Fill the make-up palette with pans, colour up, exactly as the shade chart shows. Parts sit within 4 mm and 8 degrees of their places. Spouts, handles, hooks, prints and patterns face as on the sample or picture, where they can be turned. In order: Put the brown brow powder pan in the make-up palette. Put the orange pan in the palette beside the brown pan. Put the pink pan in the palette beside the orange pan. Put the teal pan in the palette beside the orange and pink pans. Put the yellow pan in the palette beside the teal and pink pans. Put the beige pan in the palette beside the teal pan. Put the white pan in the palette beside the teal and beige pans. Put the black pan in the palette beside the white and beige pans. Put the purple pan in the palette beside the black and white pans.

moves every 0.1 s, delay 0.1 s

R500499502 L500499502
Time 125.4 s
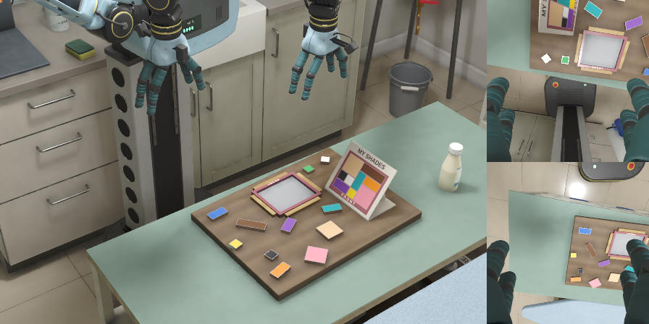C537 R463699572500600500571500570112t519434631i519566631m481566631r481434631e391643598 L543713609500600500429500430112t519566631i519434631m481434631r481566631e563670682

B504500500
B515500500
B529500500
B538500500
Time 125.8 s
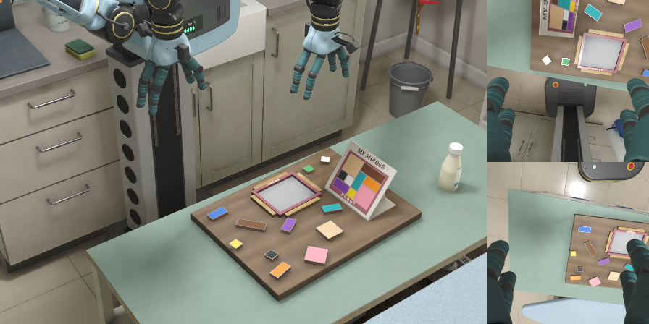C537 R466698569500600500571500570112t519434631i519566631m481566631r481434631e395643594 L546712606501600500429500430112t519566631i519434631m481434631r481566631e567670678

L504503497 B539500500
B533500500
R497498504 B522500500
hold
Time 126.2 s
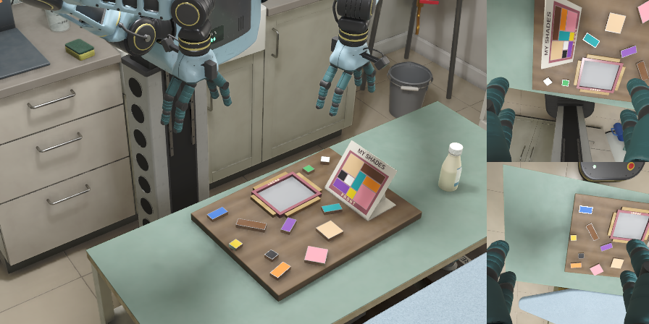C537 R478699557499600501571500570112t519434631i519566631m481566631r481434631e405643584 L558714594500600501429500430112t519566631i519434631m481434631r481566631e577670668

hold
hold
hold
hold
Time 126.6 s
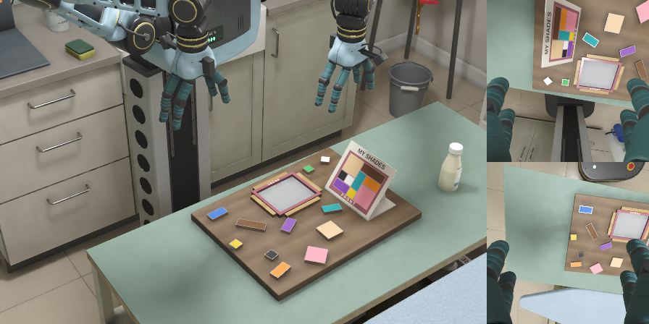C537 R477698559500600500571500570112t519434631i519566631m481566631r481434631e405643584 L556713596500600500429500430112t519566631i519434631m481434631r481566631e577670668

hold
hold
hold
hold
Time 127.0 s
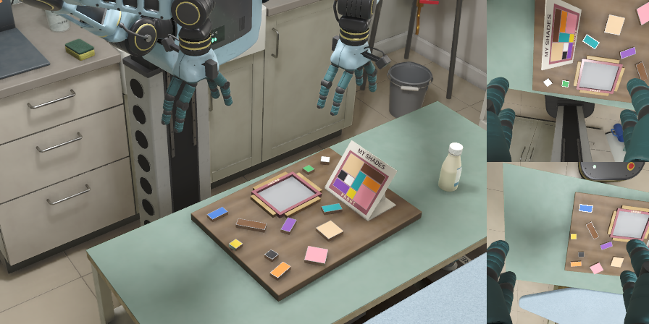C537 R477699558500600500571500570112t519434631i519566631m481566631r481434631e405643584 L557713595500600500429500430112t519566631i519434631m481434631r481566631e577670668

hold
hold
hold
hold
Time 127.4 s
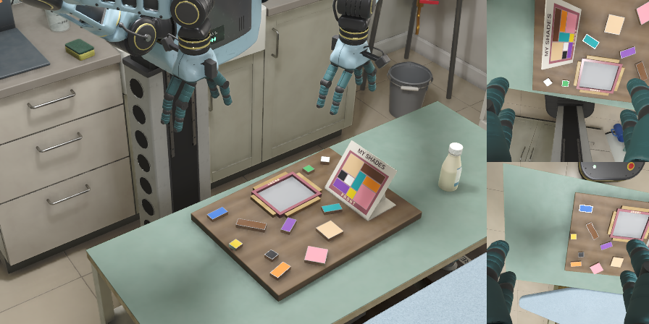C537 R477699558500600500571500570112t519434631i519566631m481566631r481434631e405643584 L557713595500600500429500430112t519566631i519434631m481434631r481566631e577670668

R498499501
R494500497500502499500
R488502491500505497500
R481505486501508495500
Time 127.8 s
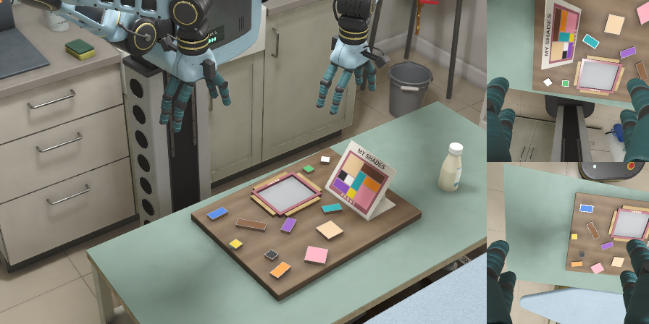C537 R476699557501600500573499569112t519434631i519566631m481566631r481434631e403645584 L557713595500600500429500430112t519566631i519434631m481434631r481566631e577670668

R474509482502510493500
R470516480504510492500
R471524481505510491500e470542496
R477533484507508491500e473550492
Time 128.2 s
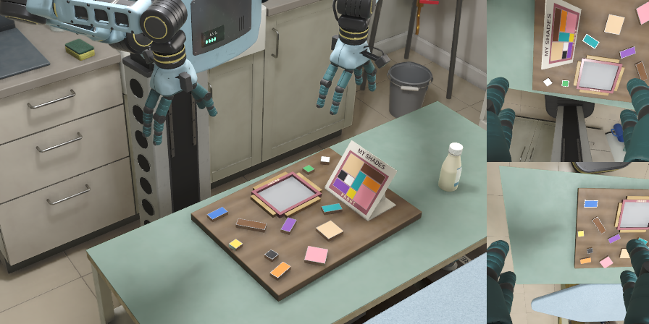C537 R467704550511599504580489560112t519434631i519566631m481566631r481434631e393656584 L556713595500600500429500430112t519566631i519434631m481434631r481566631e577670668

R488541490508505491500e480558486
R502547497509500492500e490562480
R517550505508495494500e502562474
R532549513506489496500e516558468
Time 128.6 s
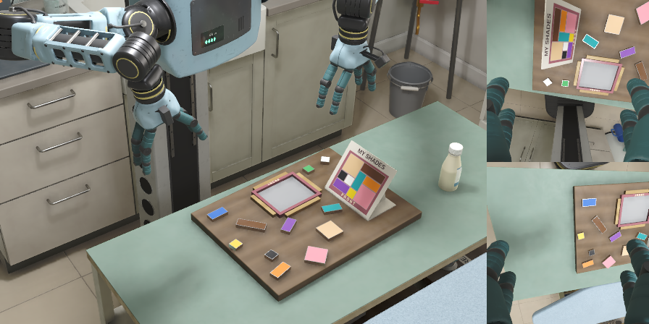C537 R465719548522597514579474555112t519434631i519566631m481566631r481434631e388675578 L556713595500600500429500430112t519566631i519434631m481434631r481566631e577670668

R543544520503485499500e528551465
R549538524500481501500e538541465 Le499500500
R550531526496479503500e545528466
R548523525492478505500e548514468
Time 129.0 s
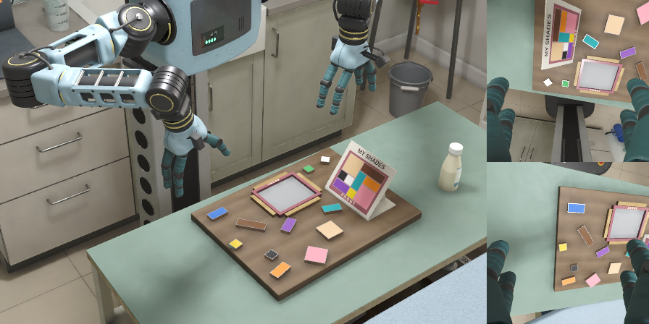C537 R481733554518596520567473570112t519434631i519566631m481566631r481434631e399691567 L557713595500600500429500430112t519566631i519434631m481434631r481566631e577670668

R542517523489479507500e548501473 Le499500499
R534512519487481508500e545493478 Le499502499
R525508513486483507500e539488483
R518505509487486506500e531486489 Le499499499
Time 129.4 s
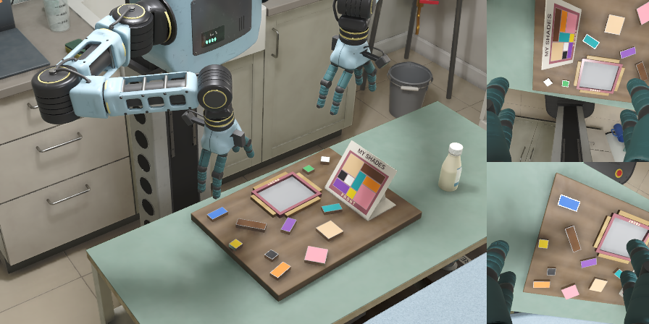C537 R493738560506599510550489586112t519434631i519566631m481566631r481434631e414690558 L557713595500600500429500430112t519566631i519434631m481434631r481566631e577670668

R512503505490490505500e524487493
R507501503493494504500
R503500502496497502500
hold
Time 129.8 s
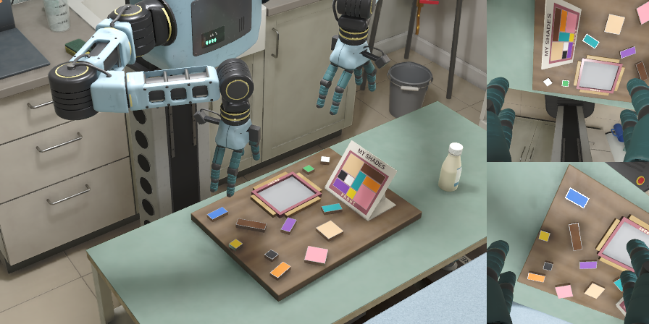C537 R497739561500600500542500591112t519434631i519566631m481566631r481434631e420686556 L557713595500600500429500430112t519566631i519434631m481434631r481566631e576670668

R500499502
hold
R500499501
hold
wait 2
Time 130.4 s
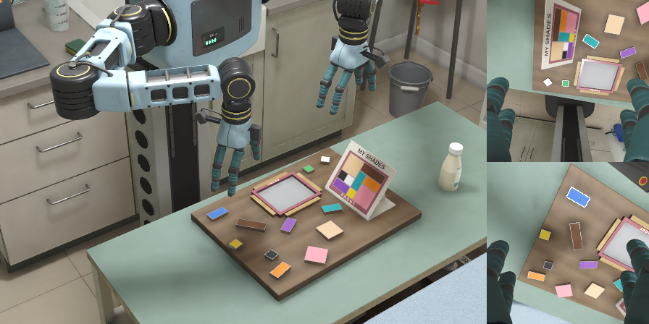C537 R497739561500600500541500591112t519434631i519566631m481566631r481434631e420686556 L557713595500600500429500430112t519566631i519434631m481434631r481566631e576670668

R500499502
R500499503
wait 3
Rt500509500i500491500m500491500r500509500 L500501501500499500500t500490500i500510500m500510500r500490500
R500501501t500512500i500488500m500488500r500512500 L500503501500497500500t500488500i500512500m500512500r500488500
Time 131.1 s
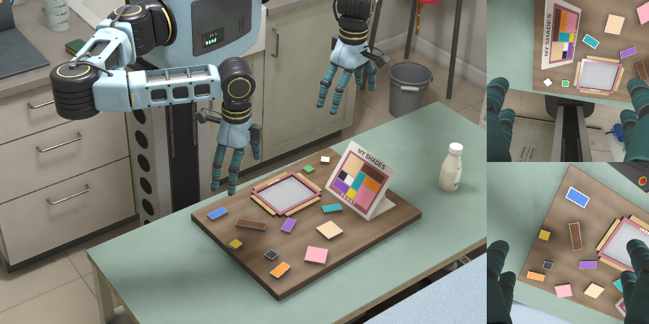C537 R497739561500600500541500591112t519434631i519566631m481566631r481434631e420686556 L557713595500600500429500430112t519566631i519434631m481434631r481566631e577670668

R500502501t500511500i500489500m500489500r500511500 L500505500500496500500t500489500i500511500m500511500r500489500
R500503501500499500500t500511499i500490499m500490499r500510499 L500507500500495500500t500489500i500511500m500511500r500489500
R501503502t500511500i500489500m500489500r500511500 L501510499500493500500t500489500i500511500m500511500r500489500
R501504502t500511500i500489500m500489500r500511500 L501513498500491500500t500489500i500511500m500511500r500489500
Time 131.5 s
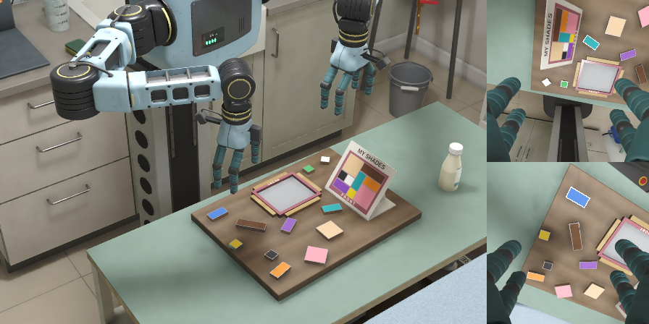C537 R497740561500600500541500591085t519450631i519552631m481552631r481448631e420687556 L557715594500600500432500426086t519550631i519448631m481448631r481552631e577671668

R502506502500499500500t500512500i500488500m500488500r500512500 L501516497499489500500t500489500i500511500m500511500r500489500
R502507502t500512500i500489500m500489500r500511500 L500517497499488500500t500489500i500511500m500511500r500489500
R503508502500498500500t500512500i500489500m500489500r500511500 L500517497500487500500t500489500i500511500m500511500r500489500
R503509502t500512500i500488500m500488500r500512500 L501517497500487500500t500488500i500511500m500511500r500489500
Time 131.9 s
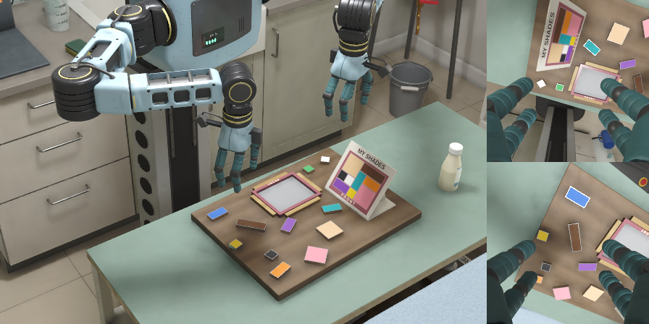C537 R497742562500600500540500592058t519465631i519539631m481539631r481461631e421687556 L557721593500600500442500418059t519536631i519461632m481461632r481539632e577673667

R503511502499498500500t500512500i500488500m500488500r500512500 L501518497500487500500t500488500i500512500m500512500r500488500
R503513502499498500500t500512500i500488500m500488500r500512500 L501518497499488500500t500487500i500512500m500512500r500488500
R503514502500498500500t500512500i500487500m500487500r500513500 L501518497499488500500t500487499i500513499m500513499r500487499
R504515502500498500500t500506500i500488500m500488500r500512500 L501518497500488500500t500494499i500513499m500513499r500487499
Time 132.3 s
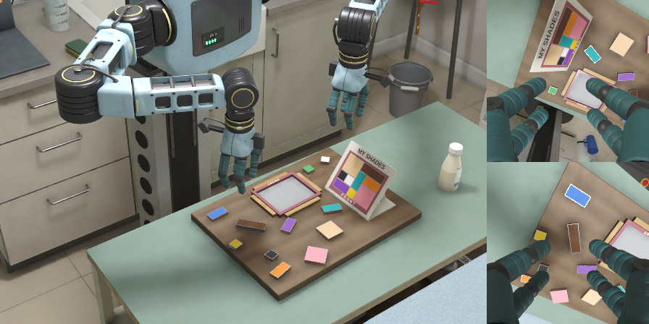C537 R498746562500600500538500593030t519479631i519525632m481525632r481475632e422689556 L557727591500600500455500411031t519521632i519474632m481474632r481526632e577675666

R504516502500498500500t500504500i500494500m500494500r500506500 L501518497500487500500t500495500i500506500m500506500r500494500
R505517502500497500500t500502499i500498499m500498499r500502499 L500517496500487500500t500498500i500505500m500505500r500495500
R505518502500497499500t500506498i500493497m500493497r500507497 L501517497499487500500t500497499i500503499m500503499r500497499
R505519503500497500500t500501500i500499500m500499500r500501500 L501517497499488500500t500494498i500509497m500509497r500491497
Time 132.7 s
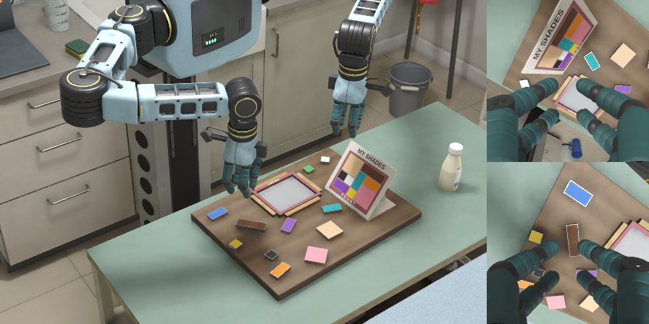C537 R500752562500600500535500594016t519485631i519517631m481517631r481483631e424691555 L557733590500600501469500405015t519515631i519484631m481484631r481517631e576678664

R505519502499497500500t500502500i500495499m500495499r500505499 L501518497499488500500t500498500i500503499m500503499r500497499
R505518502499497500500t500504498i500492497m500492497r500508497 L500518497500488500500t500497499i500506498m500506498r500494498
R505517502500497499500t500499501i500500501m500500501r500500501 L500518496500487500500t500503501i500497501m500497501r500503501
R504516503500497499500t500497501 L501517496500487500500r500503502
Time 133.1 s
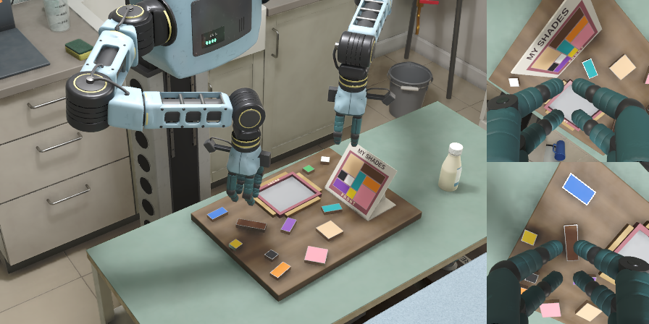C537 R502759562499600500532500595005t519489630i519510629m481510629r481490629e427693555 L558739588500600500483500401006t519511630i519489629m481489629r481511629e575681663

R504515502 L501517497500487499500i500496502m500496502
R504514502499498500500 L501517497500487500500i500498501m500498501r500502501
R503512502500498500500 L501518497499488500500
R503511502500498500500i500501500m500501500r500499500 L501518497499488500500
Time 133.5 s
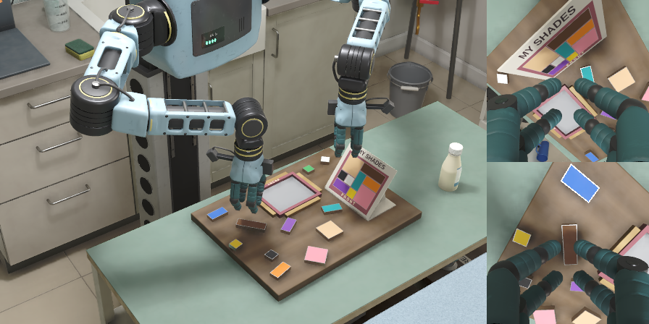C537 R503764563500600500529500596012t519486631i519514631m481514631r481486631e429695555 L558746587500600500499500400012t519514631i519486631m481486631r481514631e574684661

R502510502500498500500 L500518497499488500500
R502509502 L500517497500487500500
R502507502e506501500 L501516497500487500500
R501506502500499500500e506500500 L501516498500489500500
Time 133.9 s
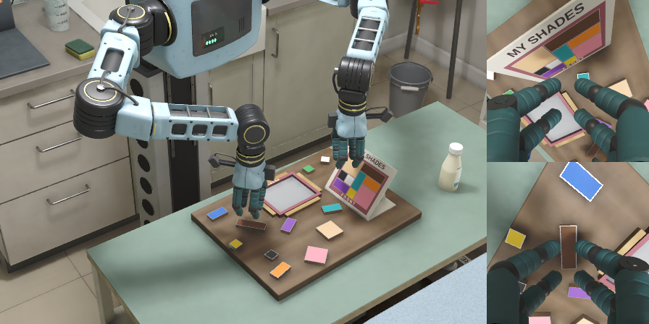C537 R504768563500600500527500596013t519485631i519514631m481514631r481486631e430696555 L558752585500600500513500401012t519514631i519486631m481486631r481515631e573686659

R501505501e505500500 L500514499500491499500
R501504501e503502500 L500512499500494499500
R500502501e503502500 L500508500
R500501501e502501500 L500505500
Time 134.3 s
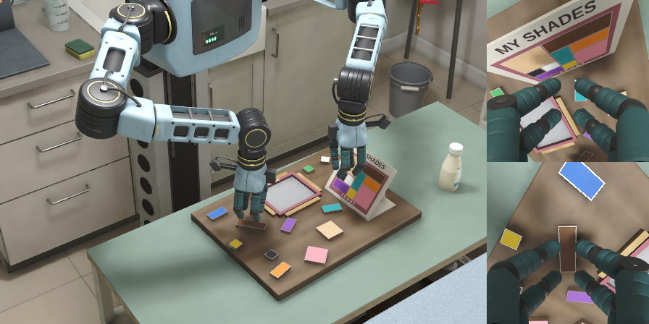C537 R504770563500600500526500596013t519485631i519514631m481514631r481485631e431696555 L558757584500600500523500403012t519514631i519486631m481486631r481515631e572688658

Re501501500
hold
hold
hold
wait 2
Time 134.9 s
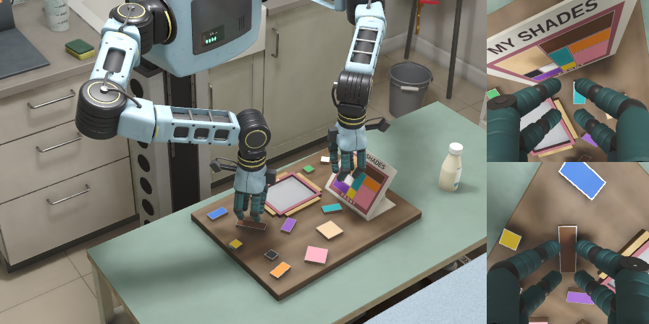C537 R504770563500600500526500596013t519485631i519515631m481514631r481485631e431696555 L558758584500600500523500403012t519514631i519486631m481486631r481515631e572688658

L500499503
hold
hold
L500499502
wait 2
R500504501
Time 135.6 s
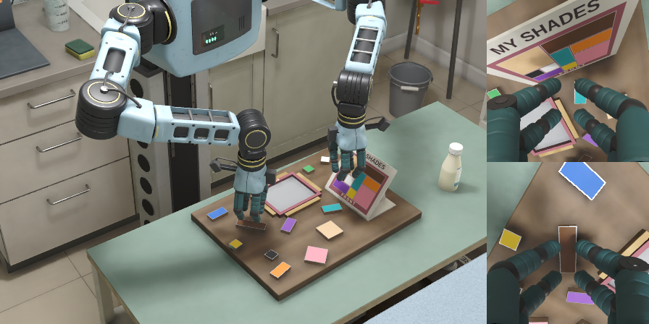C537 R504770563500600500526500596013t519485631i519515631m481514631r481485631e431696555 L558757584500600500523500403012t519514631i519486631m481486631r481515631e572688658

R501509501499500500500
R501513501
R501515502
R501513502
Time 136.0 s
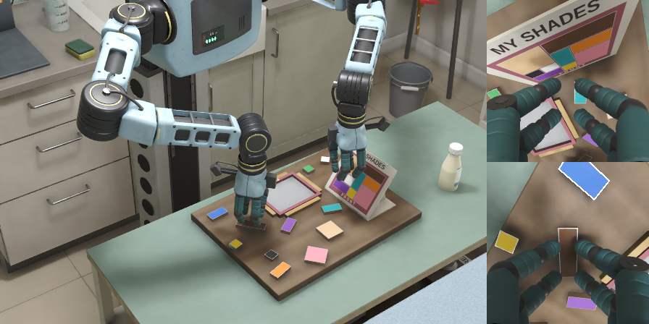C537 R505774563500600500526500596013t519485631i519515631m481515631r481485631e432698555 L558757584500600500523500403012t519514631i519486631m481486631r481515631e572688658

R500509501500500499500
R500505501
hold
hold
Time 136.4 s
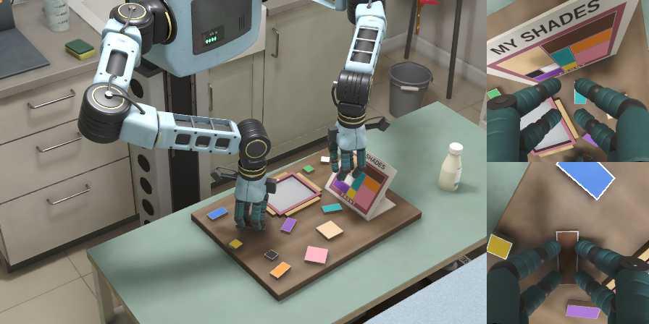C537 R505776563500600500526500596013t519485631i519514631m481514631r481486631e432699555 L558757584500600500523500403012t519514631i519486631m481486631r481515631e572688658

hold
Rt500505500r500505500
hold
Rt500505500r500505500
Rt500506500m500499500r500506500
Rt500506500r500506500
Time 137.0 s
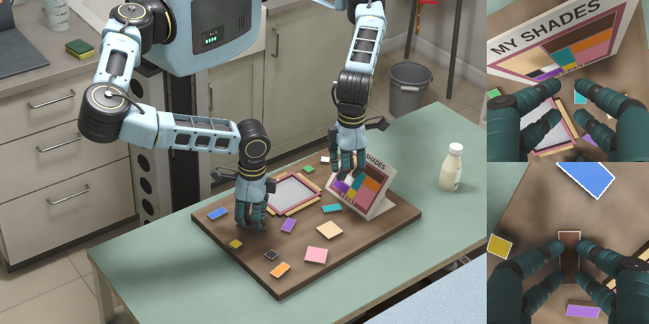C537 R505776563500600500526500596010t519490632i519516631m481515631r481489632e432699555 L558757584500600500523500403012t519514631i519486631m481486631r481515631e572688658

Rt500506500r500507500
Rt500504498i500494498m500494498r500505497
Rt500505497i500488496m500489496r500509495
Rt500508495i500484494m500485494r500512493
Rt500508496
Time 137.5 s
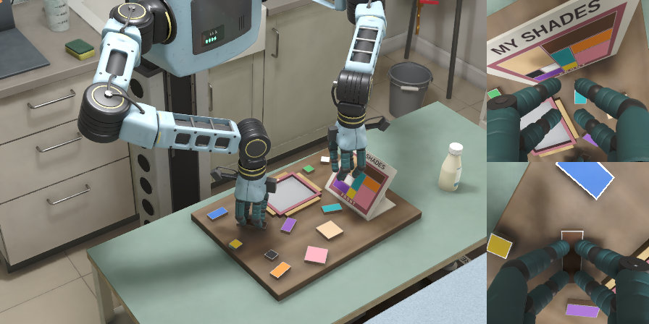C537 R505776563501600500526500596004t519493631i519514631m481514631r481493631e432699555 L558757584500600500523500403012t519514631i519486631m481486631r481515631e572688658

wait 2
R500498501
R500493501499499500500
R503486504499496500500
R506480507500491500500
R511480511500485500500
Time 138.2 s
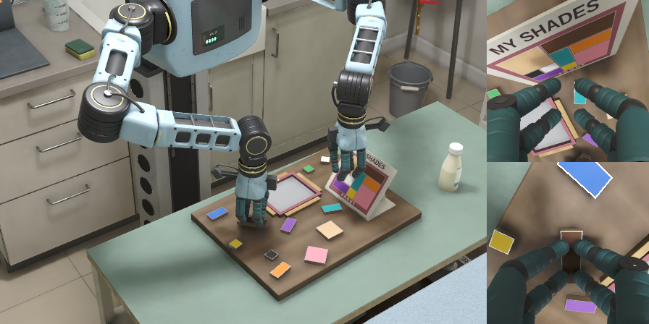C537 R506773564501600500522500597004t519493631i519514631m481514631r481493631e432698555 L558757584500600500523500403012t519514631i519486631m481486631r481515631e572688658

R514483514500481500500
R517487515500478500500e521495499
R518490517500477501500e523495499
R519493517500477500500e524496500
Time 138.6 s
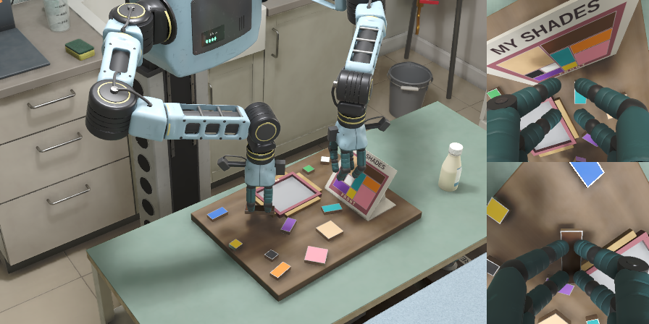C537 R511768568500600500499500600004t519493631i519514631m481514631r481493631e438696554 L558757584500600500523500403012t519514631i519486631m481486631r481515631e572688658

R520495518500477500500
R520497518500478500500
R520499518500478500500
R519501518500477500500
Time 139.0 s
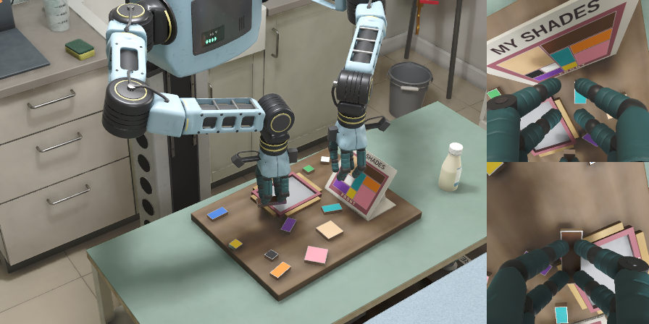C537 R518767574500600500472500596004t519493631i519514631m481514631r481493631e446695555 L558757584500600500523500403012t519514631i519486631m481486631r481515631e572688658

R519503518500477499500
R519506517500477499500
R517508516499479499500
R513509512499484500500
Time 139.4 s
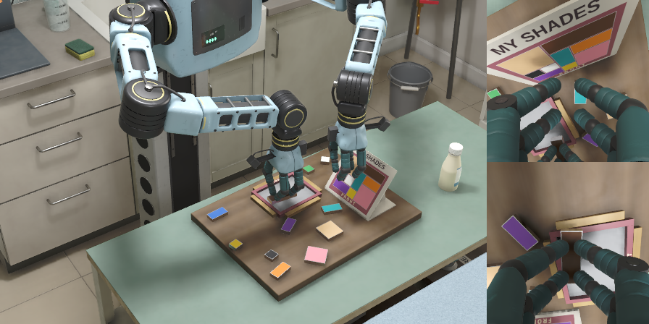C537 R525769579500600500448500585004t519493631i519514631m481514631r481493631e453697556 L558757584500600500523500403012t519514631i519486631m481486631r481515631e572688658

R508509508500489500500
hold
R501503502
hold
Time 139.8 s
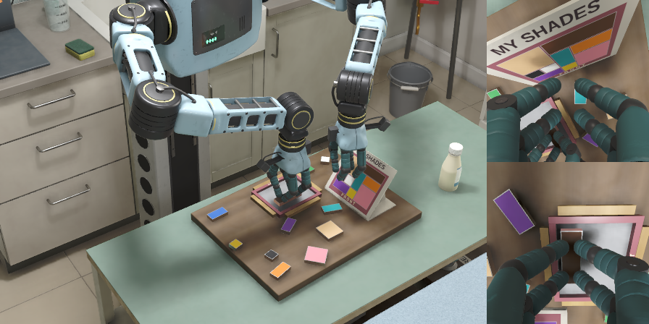C537 R527771581500600500440500580004t519493631i519514631m481514631r481493631e456698557 L559757584500600500523500403012t519514631i519486631m481486631r481515631e572688658

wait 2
R500500499
R501501497
R501503498
R500505499
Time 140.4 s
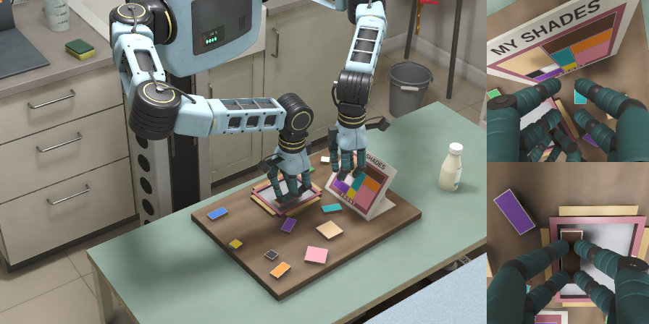C537 R527772580500600500440500580004t519493631i519514631m481514631r481493631e456698557 L559757584500600500523500403012t519514631i519486631m481486631r481515631e572688658

R500507501
R500507500
R500505499
R499503498
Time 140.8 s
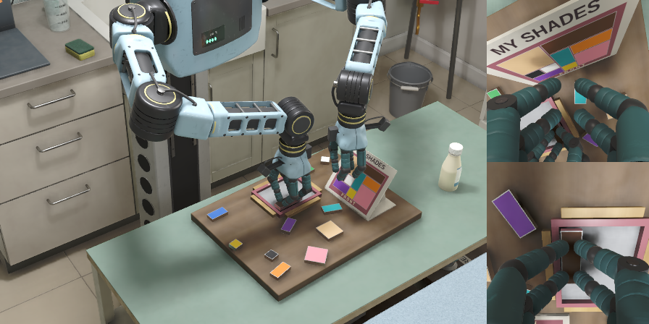C537 R527774580500600500440500580004t519493631i519514631m481514631r481493631e457699557 L559757584500600500523500403012t519514631i519486631m481486631r481515631e572688658

R499501498
hold
hold
hold
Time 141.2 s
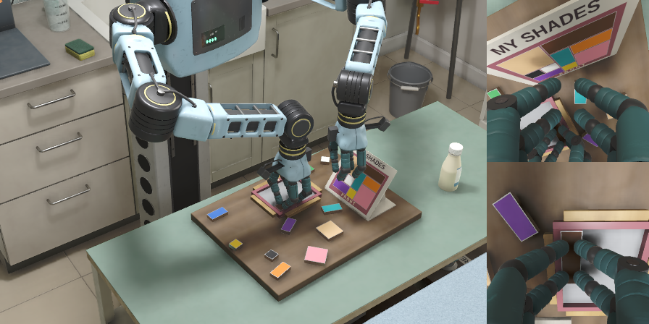C537 R527775579500600500440500580004t519493631i519514631m481514631r481493631e456700557 L559757584500600500523500403012t519514631i519486631m481486631r481515631e572688658

Rt500507497i500487495m500487495r500511495
Rt500501498i500492497m500492497r500504497
R499496500t500495500i500498500m500498500r500495500
R499491498t500492500i500501500m500501500r500492500
R499485492499499500500t500492501r500492501
R498481483t500496500i500502500m500502500r500495500
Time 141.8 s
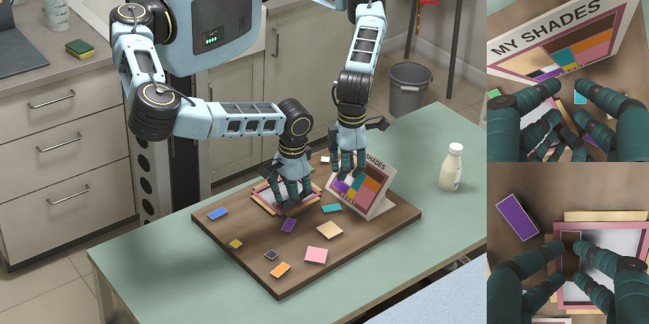C537 R527772578500600500440500580011t519486631i519514631m481514631r481487631e456699557 L559757584500600500523500403012t519514631i519486631m481486631r481515631e572688658

R496480470499497500500t500499500i500501500
R493482458500495500500
R492486447500493500500
R491490440500493500500
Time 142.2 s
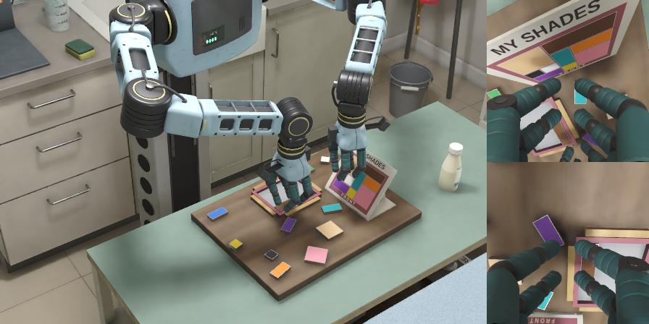C537 R525767565500600500436500577013t519485631i519515631m481515631r481485631e451696555 L558757584500600500523500403012t519514631i519486631m481486631r481515631e572688658

R491495436500492500500
R491499436499492500500
R491502438499493500500
R491504443499494500500
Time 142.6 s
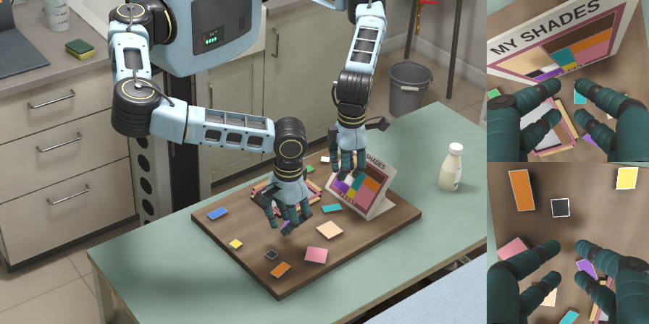C537 R522766543500600500429500570013t519485631i519515631m481515631r481485631e447695555 L558757584500600500523500403012t519514631i519486631m481486631r481515631e572688658

R493506452499495500500
R494508462499495500500
R496509475
R498509486
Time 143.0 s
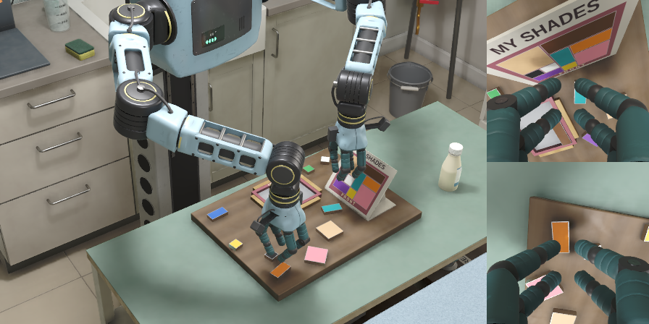C537 R520768529500600501425500566013t519485631i519515631m481515631r481485631e449697555 L558757584500600500523500403012t519514631i519486631m481486631r481515631e572688658

hold
R500502499
R500500501499500500500
hold
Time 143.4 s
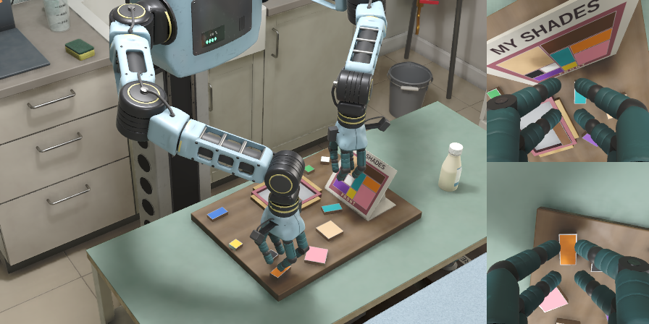C537 R520770527500600500425500566013t519485631i519515631m481515631r481485631e450697555 L558757584500600500523500403012t519514631i519486631m481486631r481515631e572688658

hold
R500503501
R500508501
R499512501
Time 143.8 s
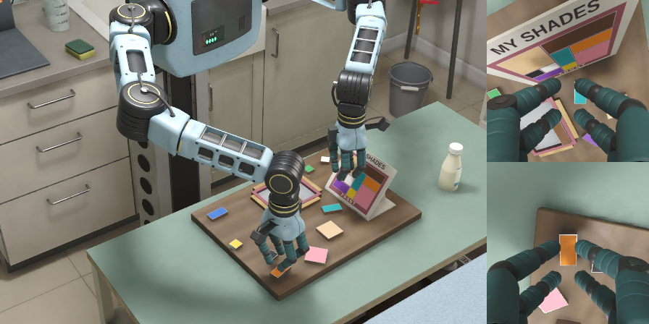C537 R520771527500600500425500566013t519485631i519515631m481515631r481485631e450698556 L558757584500600500523500403012t519514631i519486631m481486631r481515631e572688658

R499514501
R500513501
R500510501
hold
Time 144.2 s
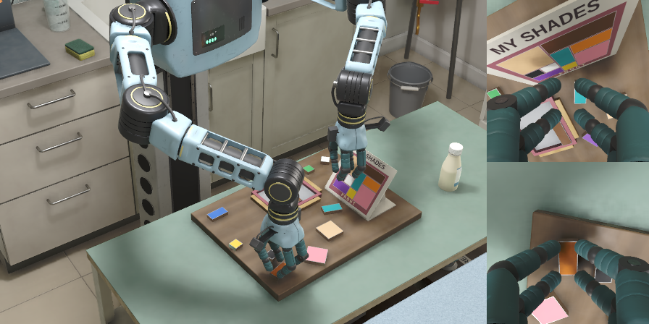C537 R519776527500600500425500566013t519485631i519515631m481515631r481485631e451700556 L558757584500600500523500403012t519514631i519486631m481486631r481515631e572688658

hold
hold
Rt500505500i500495500m500495500r500504500
hold
Rt500505500
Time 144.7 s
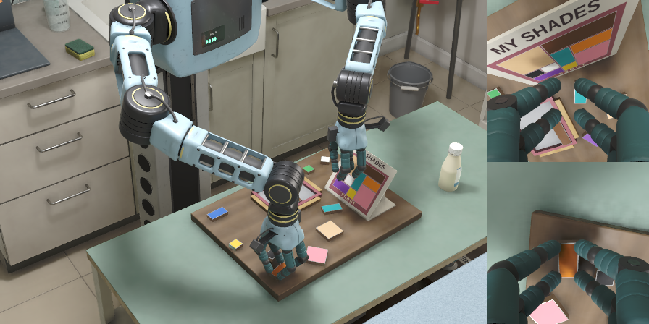C537 R519776527500600500425500566010t519487631i519513631m481513631r481486631e451700556 L558757584500600500523500403012t519514631i519486631m481486631r481515631e572688658

Rt500505500i500495500m500495500r500504500
Rt500499500i500495500m500495500r500504500
Rt500499500i500499500m500495500r500504500
Rt500504498i500496498m500496498r500503498
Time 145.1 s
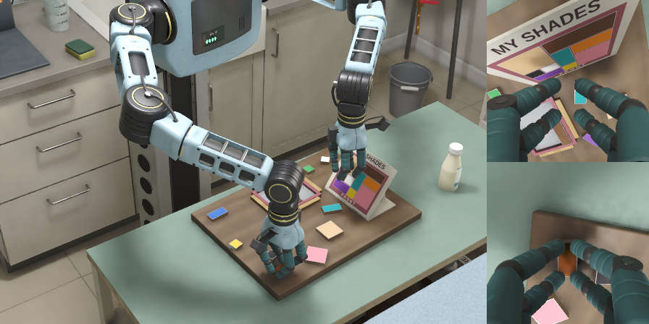C537 R520776527500600500425500566004t519489632i519509632m481509632r481489631e451700556 L558757584500600500523500403012t519514631i519486631m481486631r481515631e572688658

Rt500508497i500492496m500492496r500509496
Rt500511496i500487494m500487494r500513494
Rm500487494
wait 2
R499497502
R499493505
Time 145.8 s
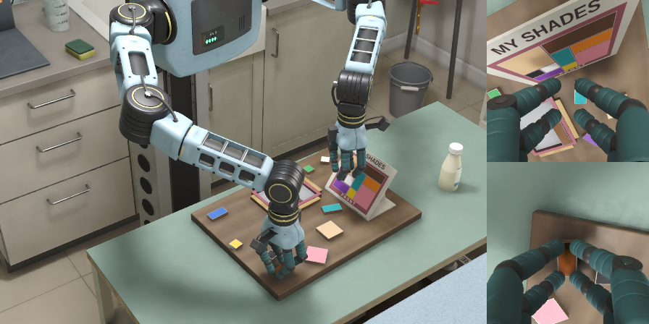C537 R520776527500600500425500566004t519489631i519510631m481509631r481489631e451700556 L558757584500600500523500403012t519514631i519486631m481486631r481515631e572688658

R500486512500501500500e496490498
R500480522500502500500
R500478537500503500500
R500481549500505500500
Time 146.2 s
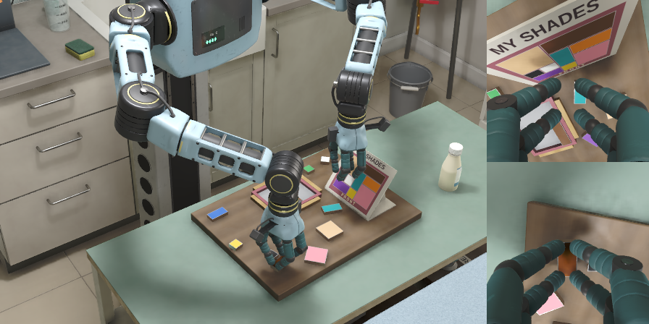C537 R520771533500600499426501567004t519490631i519510631m481509631r481489631e448696555 L558757584500600500523500403012t519514631i519486631m481486631r481515631e572688658

R501486560500506500500
R501491566500507500500
R501495570501507500500
R500498571501507500500
